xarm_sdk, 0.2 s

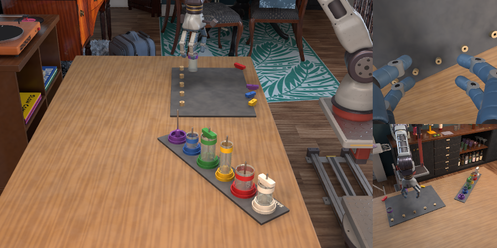R 907 -111 154, 1 0 -100, 44 90 0, 64, tips 19 -40 146, 18 40 146, -18 40 146, -18 -40 146. Base. Camera 943 1577 772, -1 -88 -48, -100 0 1
arm.set_servo_cartesian([906.7, -110.5, 154.2, 179.7, 0.4, 154.1])
arm.set_gripper_position(428)
arm.move_thumb(18.8, -39.9, 145.9)
arm.move_index(18.4, 39.6, 146.2)
arm.move_middle(-18.4, 39.5, 146.1)
arm.move_ring(-18.4, -39.5, 146.4)
base.move(0.0, 0.0, 0.0)

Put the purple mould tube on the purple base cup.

arm.set_servo_cartesian([906.8, -164.0, 148.2, 180.0, 0.5, 154.0])
arm.set_gripper_position(431)
arm.move_thumb(18.8, -40.1, 145.9)
arm.move_index(18.4, 40.0, 146.3)
arm.move_middle(-18.4, 39.9, 146.1)
arm.move_ring(-18.4, -39.9, 146.4)
base.move(0.0, 0.2, 0.0)
